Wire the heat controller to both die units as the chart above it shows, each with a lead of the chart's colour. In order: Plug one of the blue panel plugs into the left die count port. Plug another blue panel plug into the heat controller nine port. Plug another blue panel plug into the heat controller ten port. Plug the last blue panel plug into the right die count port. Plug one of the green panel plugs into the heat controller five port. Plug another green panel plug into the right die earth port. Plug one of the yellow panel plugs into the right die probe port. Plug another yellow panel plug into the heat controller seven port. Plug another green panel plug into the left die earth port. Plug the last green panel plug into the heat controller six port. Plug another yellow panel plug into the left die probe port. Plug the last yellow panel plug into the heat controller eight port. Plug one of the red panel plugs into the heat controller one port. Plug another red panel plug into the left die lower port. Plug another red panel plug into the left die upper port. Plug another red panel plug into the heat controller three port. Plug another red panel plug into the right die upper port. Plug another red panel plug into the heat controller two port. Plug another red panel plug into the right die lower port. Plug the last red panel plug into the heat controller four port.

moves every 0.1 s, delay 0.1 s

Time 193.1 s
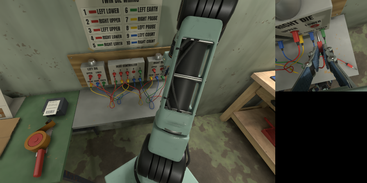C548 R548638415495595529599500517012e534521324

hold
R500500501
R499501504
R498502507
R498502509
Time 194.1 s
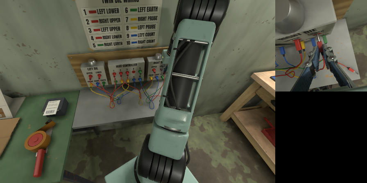C548 R547639421495596529599500516012e534524328

R498500514
R498500514
R498500516
R497500518
R498500515
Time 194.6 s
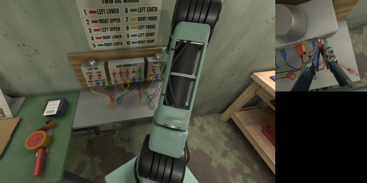C548 R546638426495596527599500517012e533527332

hold
R499500504
R500500499
R500500499
hold
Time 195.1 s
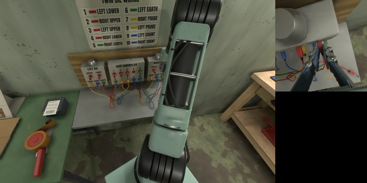C548 R546639426495596529599500516012e533527332

hold
R500500499501500501511
hold
hold
hold
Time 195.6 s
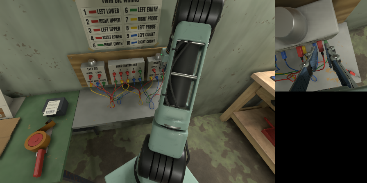C548 R546639425495595529599501516023e533527331

R500496499
R501489497
R502484486500503499500
R504483471500508499500
R506486461500517500500
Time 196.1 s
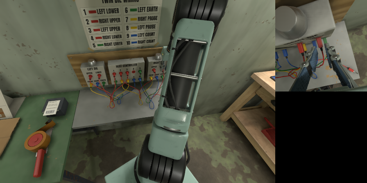C548 R547634421496595530599500513023e532524328

R511494455499529501500
R513500457499536501500
R514501461499539500500
R515501465498542500500
R516501470498542500500
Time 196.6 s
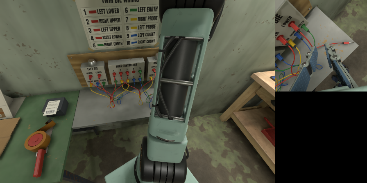C548 R554631399513595528589501455023e522513313

R517504474498543500500
R518506478499543500500
R518510482499543500500e487509518
R518514486499543500500
R518518490499543501500
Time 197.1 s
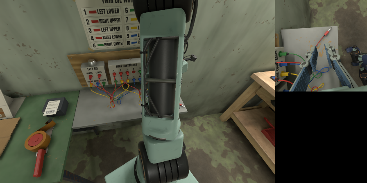C548 R563634386528596509529501404023e513514315

R517521494499543501500
R516523498499542500500
R516526502499543500500
R516527504500542500500
R517530504500542500500
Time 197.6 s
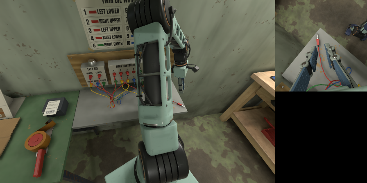C548 R572646385525596485450500414023e509529336

R516533503500541500500
R515535503500540500500
R513533502501536500500
R509530502501528500500
R505525501501520500500
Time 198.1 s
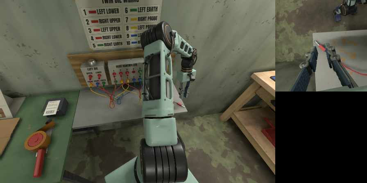C548 R580664387509595472405500469023e518551353

R502517501501510500500
R500510500501504500500
hold
R500501500500500500500
hold
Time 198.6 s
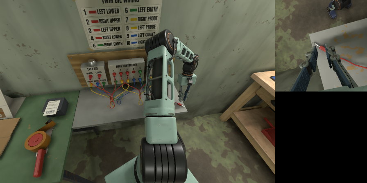C548 R581671387505596471401500484023e522559356

hold
R499500500500494500500
R498500501500487500500
R497500503500478500500
R496500504500470500500
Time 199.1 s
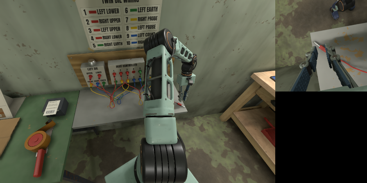C548 R580670387509596472405500470023e521558356

R495502503500467500500
R496505503500467500500
R496511503500470499500
R498516502500477499500
R498520501500487500500
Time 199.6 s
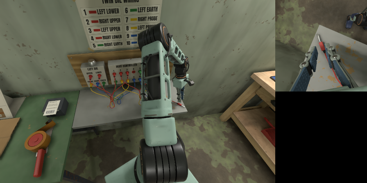C548 R578674389523595481437500423023e515552353

R499520500
R500518500
R500514500501500500500
R500509500
R500505500500500500477
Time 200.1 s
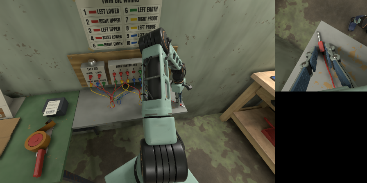C548 R578683389524595483443500418023e516557356

R500502500
hold
hold
hold
hold
